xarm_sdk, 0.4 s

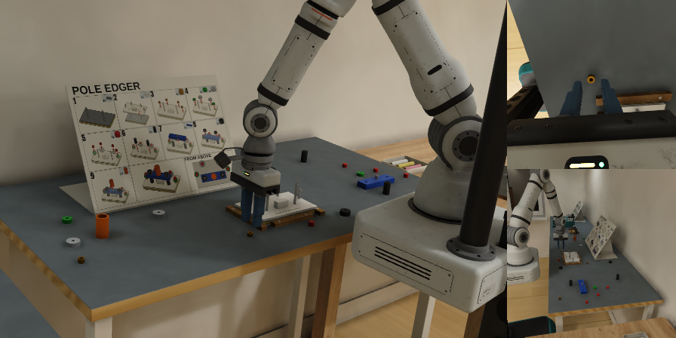R 354 294 42, 0 0 -100, 100 -10 0, 27. Base. Camera -563 1262 614, 65 -68 -33, -70 -71 8
arm.set_servo_cartesian([354.2, 294.3, 41.7, -179.8, -0.1, 84.5])
arm.set_gripper_position(210)
base.move(0.0, 0.0, 0.0)

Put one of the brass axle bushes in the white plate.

arm.set_servo_cartesian([353.6, 294.3, 17.0, -179.8, 0.0, 84.5])
base.move(0.2, 0.0, 0.0)
